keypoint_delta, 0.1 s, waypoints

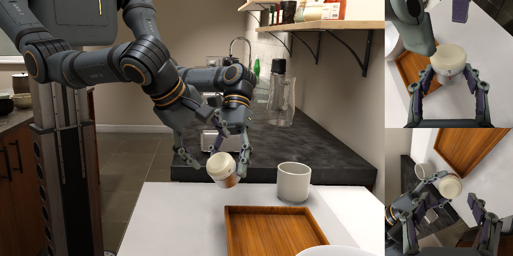R 35 222 628, 49 79 37, -67 61 -42, 78. L 78 287 664, -17 79 -59, -80 24 55, 61. Camera 380, 0 28 96, 100 0 0

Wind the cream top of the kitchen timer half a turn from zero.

R512521510500503496499501497 L500499500507499495492503506
